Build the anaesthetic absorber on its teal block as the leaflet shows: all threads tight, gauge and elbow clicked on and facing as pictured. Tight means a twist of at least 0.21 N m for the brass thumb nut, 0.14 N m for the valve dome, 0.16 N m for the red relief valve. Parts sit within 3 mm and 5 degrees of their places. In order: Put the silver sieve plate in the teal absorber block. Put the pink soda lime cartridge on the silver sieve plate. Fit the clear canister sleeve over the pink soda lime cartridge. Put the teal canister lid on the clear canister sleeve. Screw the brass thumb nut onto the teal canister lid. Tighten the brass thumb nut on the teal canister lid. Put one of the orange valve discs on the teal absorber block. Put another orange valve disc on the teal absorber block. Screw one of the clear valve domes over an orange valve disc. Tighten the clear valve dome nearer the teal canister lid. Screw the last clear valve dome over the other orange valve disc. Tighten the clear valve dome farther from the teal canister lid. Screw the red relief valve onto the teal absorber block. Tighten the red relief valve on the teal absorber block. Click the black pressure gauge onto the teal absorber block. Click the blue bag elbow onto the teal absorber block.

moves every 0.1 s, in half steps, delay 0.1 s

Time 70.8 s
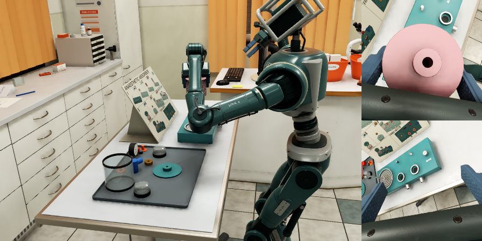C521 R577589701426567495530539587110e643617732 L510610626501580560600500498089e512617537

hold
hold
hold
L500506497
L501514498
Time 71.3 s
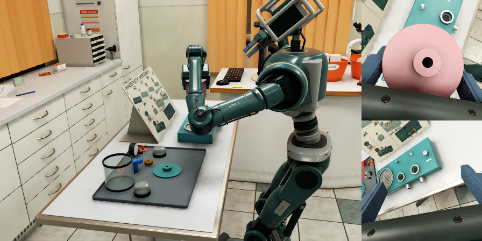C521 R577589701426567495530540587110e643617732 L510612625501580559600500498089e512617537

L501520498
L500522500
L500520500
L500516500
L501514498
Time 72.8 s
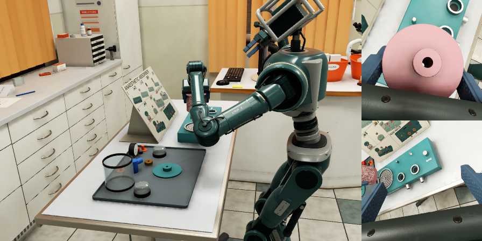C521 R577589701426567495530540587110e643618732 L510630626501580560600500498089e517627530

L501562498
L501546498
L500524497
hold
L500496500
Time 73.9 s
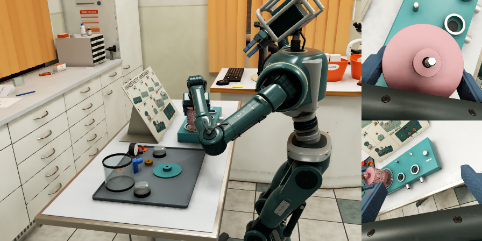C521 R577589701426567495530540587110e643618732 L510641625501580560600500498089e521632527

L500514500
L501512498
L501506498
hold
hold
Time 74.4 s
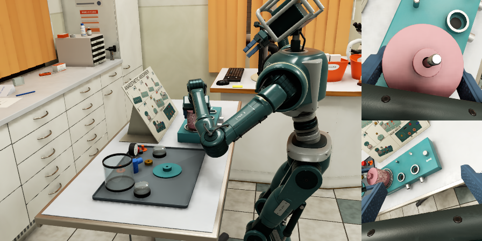C521 R577589701426567495530540587110e643617732 L510644625501580559600500498089e522633526

L500506500
L500514500
hold
hold
hold
L500500500501500498512
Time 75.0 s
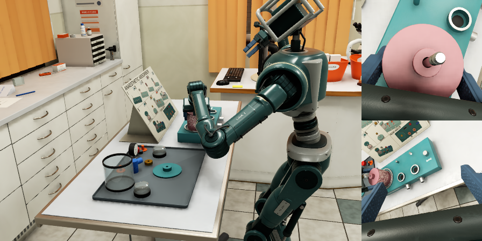C521 R577589701426567495530540587110e643618732 L510646625501580559600500498089e523634526

hold
L500502500500500500500
hold
hold
hold
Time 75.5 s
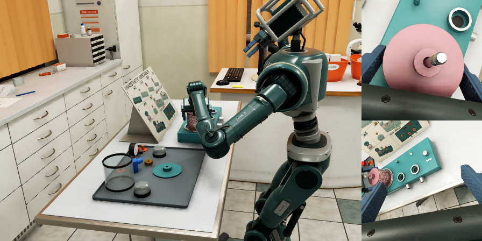C521 R577589701426567495530540587110e643618732 L510647625501580560600500498101e523634526

L500474500
L500444500
L500418500
L497404497
L493396489
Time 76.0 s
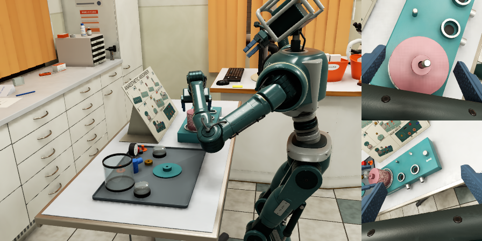C521 R577589701426567495530540587110e643618732 L510627625501580560600500498101e518627529

L488398480
L476406463502494501500
L464420445503486500509e495462478
L453442428503480500500e507472459
L446464418503476500500e519484441
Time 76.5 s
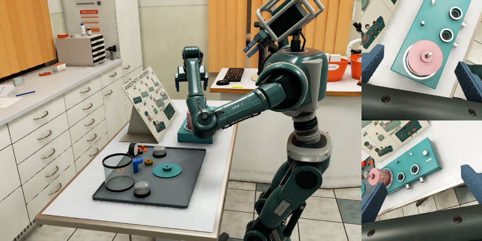C521 R577589701426567495530540587110e643618732 L502607613495579561600500507110e514615526

L444486411503476500500
L443504408502478501500
L443516408502482501500
L444522411502484501500
L445526412502484501500
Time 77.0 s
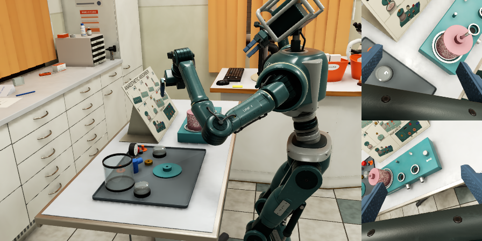C521 R577589701426567495530540587110e643618732 L485608586482577561596500528110e525614506

L447530416500482500500
L454528427500474500500
L459526439502468501500
L463526441500464503500
L461526440500462503500
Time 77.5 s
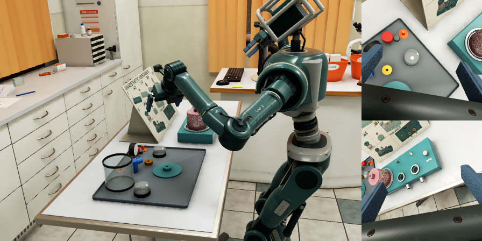C521 R577589701426567495530540587110e643618732 L472616567465577554585501553110e538611493

L459528439500464503500
L459530436502464501500e541476469
L459532433502462501500e540464470
L457534429500462503500e533450475
L457534429500464503500e532436480
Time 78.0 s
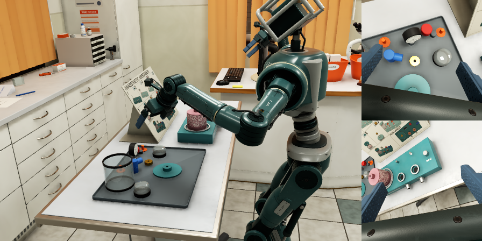C521 R577589701426567495530540587110e643618732 L462624551449575542564501577110e548602485

L455536428500464503500e523436485
L455538425500464503500e512452494
L455540422502464501500e504486498
L455542422502464501500
L458540425500466503500
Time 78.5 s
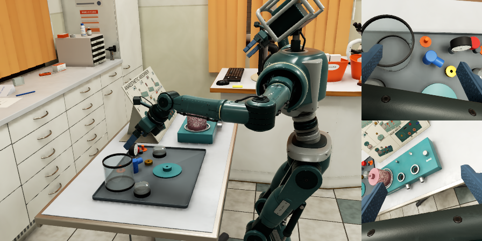C521 R577589701426567495530540587110e643618732 L449634530437574523535500594110e551594483

L468532441500472503500
L477522461502480501500
L489512481500490500500
hold
L500500500
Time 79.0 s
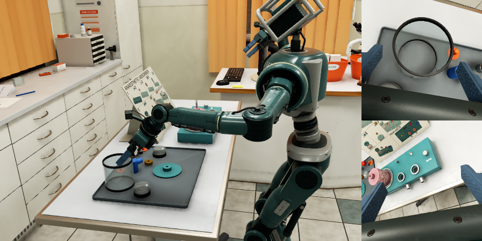C521 R577589701426567495530540587110e643618732 L444639521433573514520500598110e550600484

hold
L500500500
L500502500
L499516504
L497532507e493518505
L491540505e491528508
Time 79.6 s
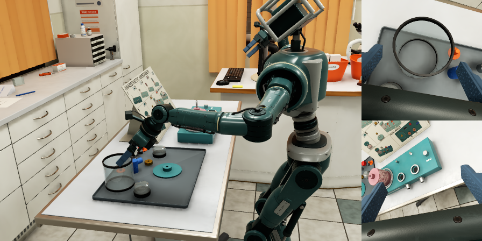C521 R577589701426567495530540587110e643618732 L443643522433573514520500598110e549603484

L485540503e490544512
L482538503e487546516
L479528504
L476516504
L476510504
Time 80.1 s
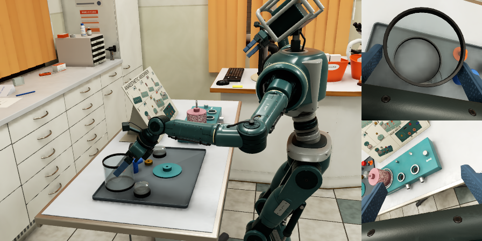C521 R577589701426567495530540587110e643617732 L439651522433573514520500598110e545614489

L478506505
L481506505
L487502503
L494500501
L500500500
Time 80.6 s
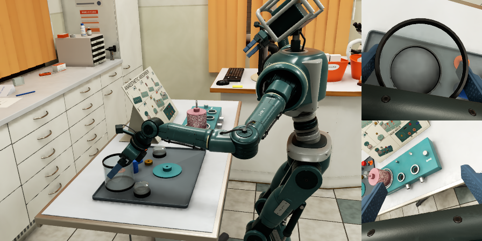C521 R577589701426567495530540587110e643617732 L434652523433573514520500598110e542618492

hold
L500500500500500500460
L500500500500500500460
L500500500500500500460
L500500500500500500490
L500500500500500500490
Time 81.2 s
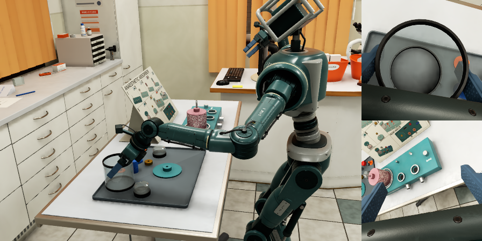C521 R577589701426567495530540587110e643618732 L434652523433573514520500598105e542618492

L500500500500500500490
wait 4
L500476500
L503448503
L508422512
L517410527500504500500
L529416544500516500500
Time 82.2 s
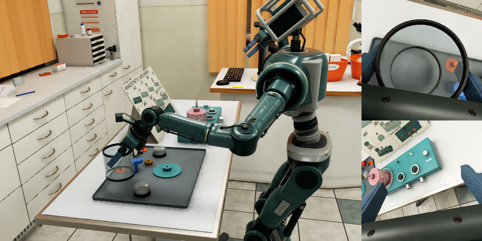C521 R577589701426567495530540587110e643617732 L436638526433573514521500598105e541614491

L541430561500528500500
L550446574500532500500
L555454581500534500500
L556458584501534498500
L557458585501532498500
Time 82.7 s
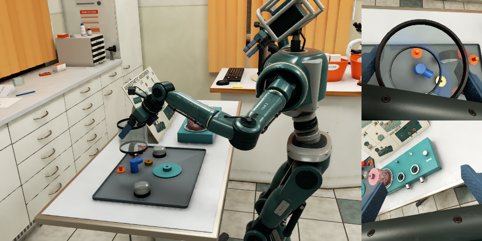C521 R577589701426567495530539587110e643617732 L451621548441573534551500586105e542609490

L559462586501532498500
L560462585500534500500
L560464585500534500500
L560466585501532498500
L560466585501532498500
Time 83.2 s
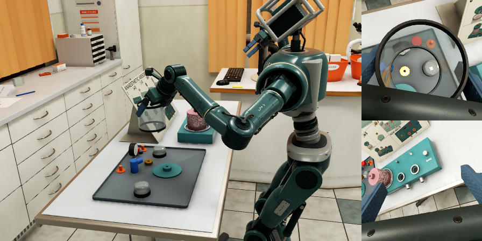C521 R577589701426567495530539587110e643617732 L467612569453574548572500569105e536611495

L562468586500534500500
L562470586500534500500
L562474586501534498500
L563476584501534498500
L563478584500534500500
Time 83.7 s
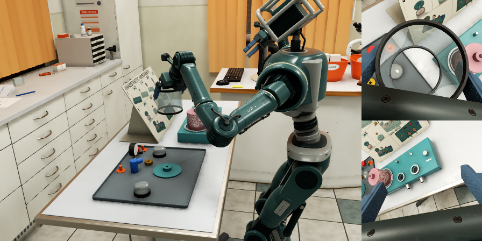C521 R577589701426567495530539587110e643617732 L486604595473574561592500540105e524614508

L564478586502534501500
L564480586502534501500
L566482584500534500500
L566482584501534498500
L560486579501532498500e471502577
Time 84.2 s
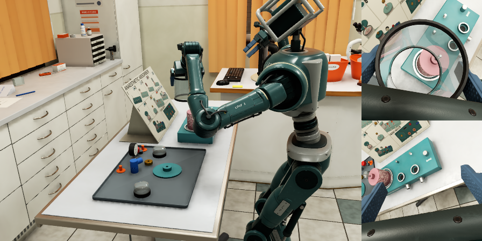C521 R577589701426567495530539587110e643617732 L502600616492574567599501512105e514613527

L553496568500530500500
L534516543500518500500
L516530518
L505524504
L500508500500500500500
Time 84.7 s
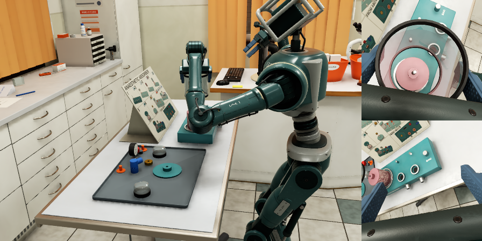C521 R577589701426567495530539587110e643617732 L510604626501574567600500498105e512616535

hold
hold
L498508499
L498518499
L498532499
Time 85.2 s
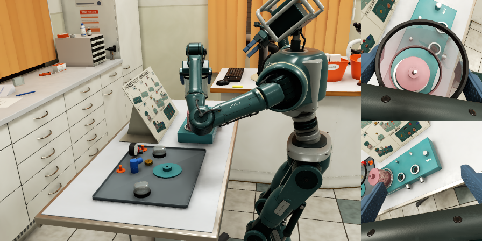C521 R577589701426567495530540587110e643618732 L510606626501574567600500498105e512617535

L500542500
L501554498
L501560498
L500562500
L500562500
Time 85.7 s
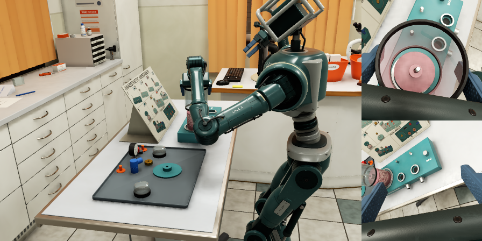C521 R577589701426567495530540587110e643618732 L510621626501574567600500498105e517625529

L501562498
L501562498
L500552500
L500540500
L500522500
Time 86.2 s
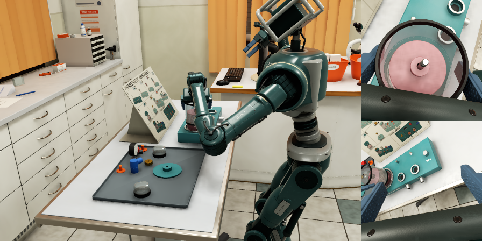C521 R577589701426567495530540587110e643618732 L510636626502574567600500497105e522632525

hold
hold
L500502500
L500506500
L500512500
L500516500
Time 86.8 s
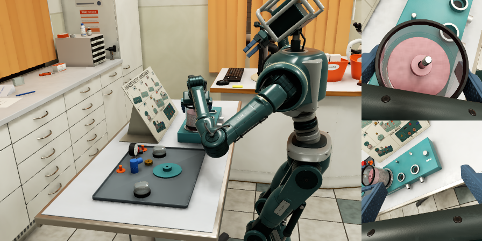C521 R577589701426567495530540587110e643618732 L510638626501574567600500498105e523633524

L500516500
L500516500
L501510498
hold
hold
